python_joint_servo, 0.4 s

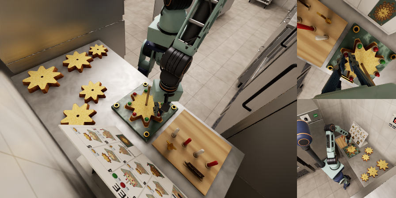R joints -43 40 -34 112 36 38 -43, 465 130 73, 1 1 -100, 49 -87 0, 15. Torso joints 432. Base. Camera 781 153 608, -55 -14 -82, -40 91 11
arm.servo_j([-0.758, 0.704, -0.585, 1.963, 0.633, 0.655, -0.750])
arm.gripper.move(0.015)
torso.move(0.432)
base.move(0.000, 0.000, 0.000)

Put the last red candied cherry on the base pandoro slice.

arm.gripper.move(0.023)
